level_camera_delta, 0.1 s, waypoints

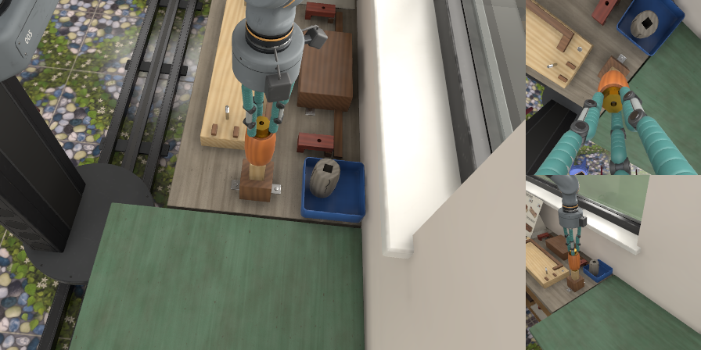R 30 624 453, 0 100 0, 96 0 -27, 29. Base. Camera 872, 5 87 49, 100 -5 0

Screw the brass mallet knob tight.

R500500500500536500471 B500500500
